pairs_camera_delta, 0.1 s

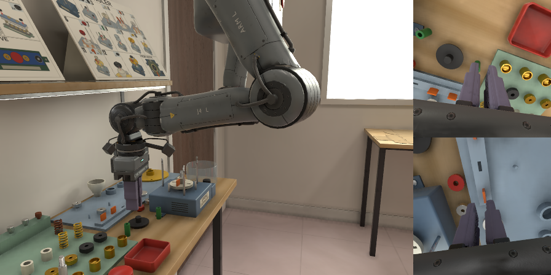R -225 144 942, 2 98 19, -96 -4 29, 15. L -175 158 739, 1 98 19, -15 19 -97, 13. Base. Camera 383, -1 -98 -19

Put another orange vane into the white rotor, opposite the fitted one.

R: position x=-6 y=+2 z=-3 rotation rx=+0.0 ry=+2.4 rz=+0.6 | L: position x=+0 y=+0 z=+0 rotation rx=-0.1 ry=-0.2 rz=+0.0
